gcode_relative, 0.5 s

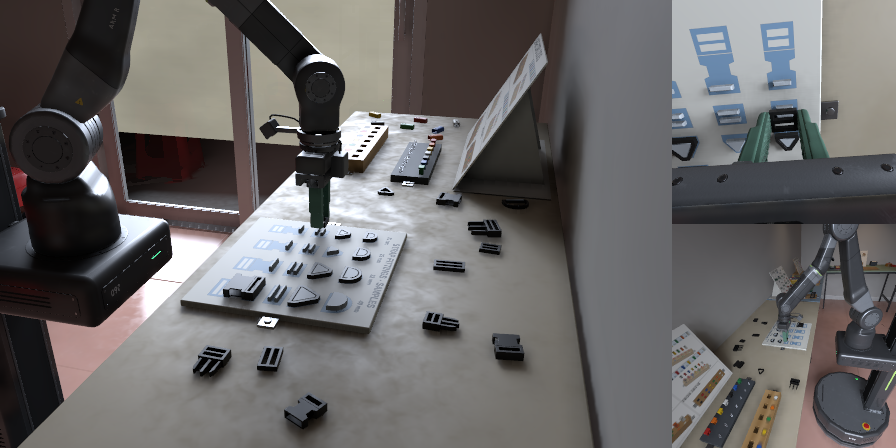R 472 93 43, 0 0 -100, 1 100 0, 27. Base. Camera 737 -823 457, -23 88 -41, 97 25 0

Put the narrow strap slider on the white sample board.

G91 G1 X0.1 Y1.3 Z-2.7 A0.0 B0.0 C0.0 S16.3
